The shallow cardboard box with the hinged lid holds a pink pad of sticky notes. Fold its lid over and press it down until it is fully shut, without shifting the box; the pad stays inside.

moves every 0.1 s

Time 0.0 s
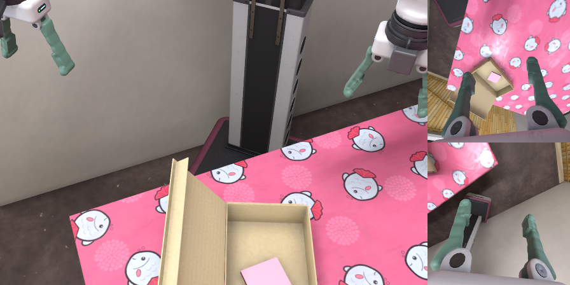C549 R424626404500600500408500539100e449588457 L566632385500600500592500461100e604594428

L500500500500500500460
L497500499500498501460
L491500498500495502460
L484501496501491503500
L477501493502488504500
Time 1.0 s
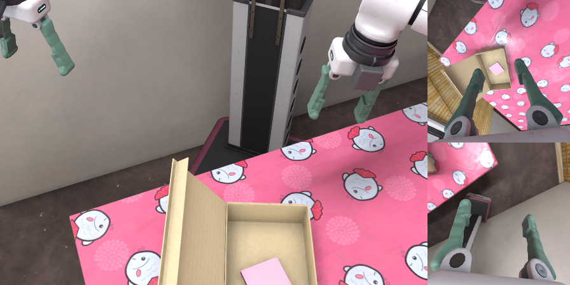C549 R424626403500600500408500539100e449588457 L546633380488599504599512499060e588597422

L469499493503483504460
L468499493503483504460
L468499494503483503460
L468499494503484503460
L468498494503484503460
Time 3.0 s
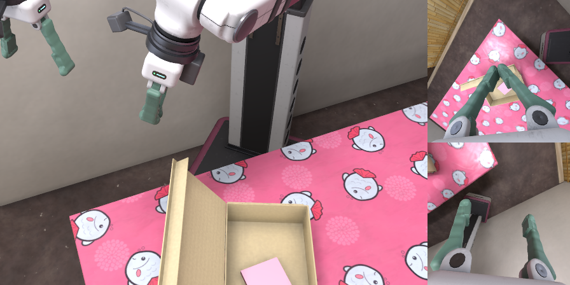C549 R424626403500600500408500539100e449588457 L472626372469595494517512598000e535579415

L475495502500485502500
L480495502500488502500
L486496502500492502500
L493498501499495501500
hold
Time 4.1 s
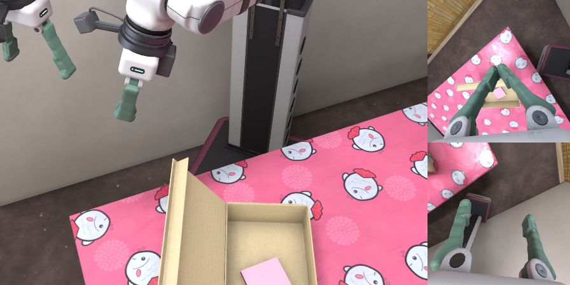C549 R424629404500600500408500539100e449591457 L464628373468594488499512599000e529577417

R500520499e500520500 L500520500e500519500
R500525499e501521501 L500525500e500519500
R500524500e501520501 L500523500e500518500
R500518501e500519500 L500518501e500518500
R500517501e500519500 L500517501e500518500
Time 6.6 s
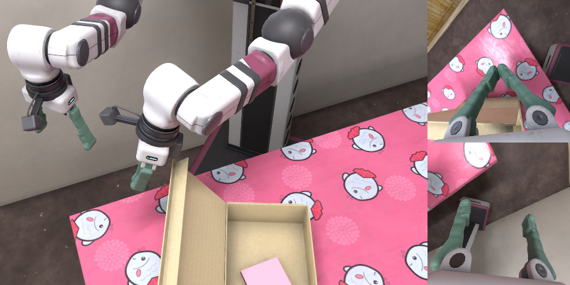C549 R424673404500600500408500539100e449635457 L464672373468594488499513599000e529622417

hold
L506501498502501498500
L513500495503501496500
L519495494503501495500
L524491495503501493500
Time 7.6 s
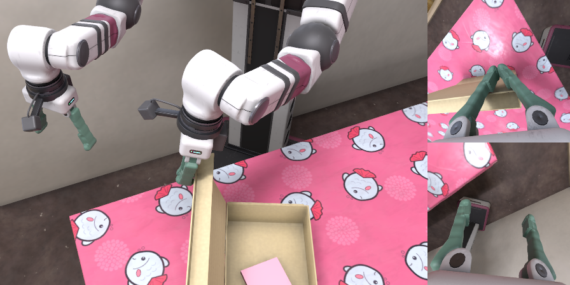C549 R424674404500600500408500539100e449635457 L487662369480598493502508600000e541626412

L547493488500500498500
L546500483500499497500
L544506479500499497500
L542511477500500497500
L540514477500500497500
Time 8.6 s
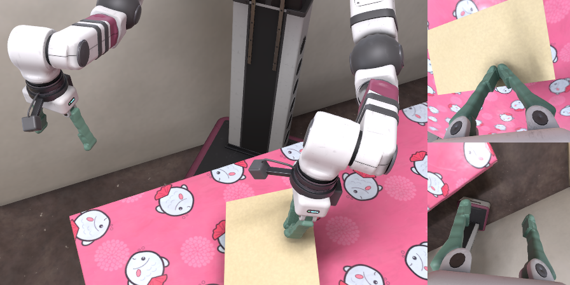C549 R424674404500600500408500539100e449635457 L531675351488599492502508600000e568628408

L514527499
L506523500500500498500
L502519500
L500515500
L500513501
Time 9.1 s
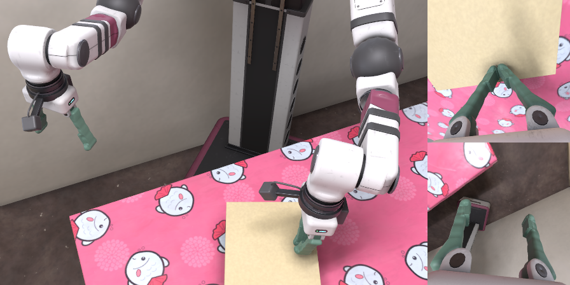C549 R424674404500600500408500539100e449635457 L537689351491599492502508600000e568631409

L500510501
L500508501
L500508500500500500500
hold
hold
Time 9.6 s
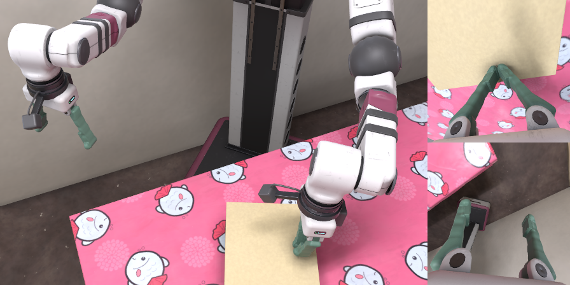C549 R424673404500600500408500539100e449635457 L537690351491599491502509600000e567631409

L500497500501500500540
L500484501501500500540
L500465501500500501540
L502453505500500500540
L503452510500500500540
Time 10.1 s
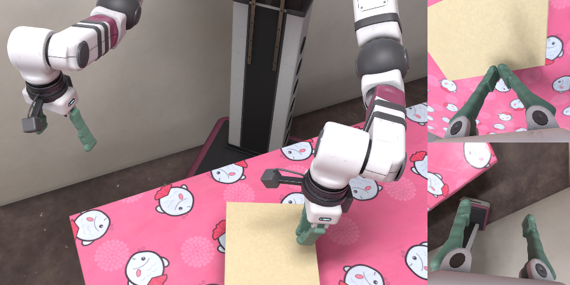C549 R424674403500600500408500539100e449635457 L537680351491599492502509600000e571630409

L503457514500500500540
L504468514501500500540
L504479512501500500540
L502490507501500500540
L501497502500500500540
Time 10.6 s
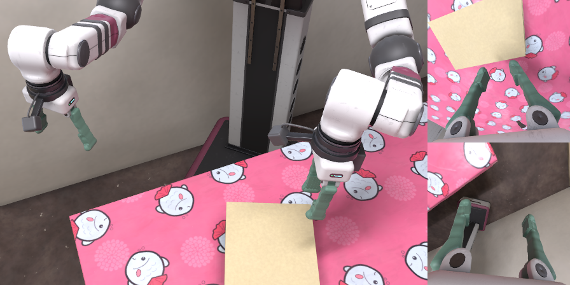C549 R424674403500600500408500539100e449635457 L539662358491599491502509600045e576629408

L500499501500500500540
L500500500500500500540
L500500500500500500537
hold
hold
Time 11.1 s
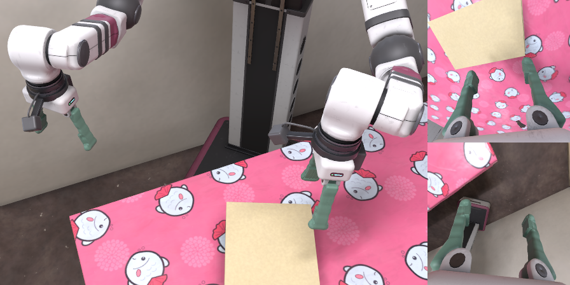C549 R424674404500600500408500539100e449635457 L539662358491599491502509600090e576629409

hold
hold
hold
hold
hold
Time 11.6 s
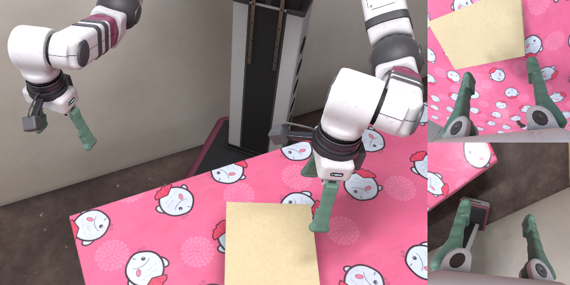C549 R424674404500600500408500539100e449635457 L539662358491599491502509600100e576629409

hold
hold
hold
hold
hold
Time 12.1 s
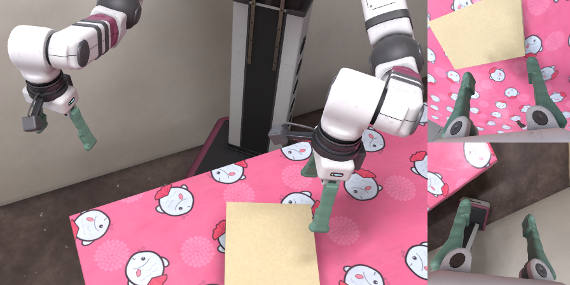C549 R424674404500600500408500539100e449635457 L539662358491599491502509600100e576629409

done
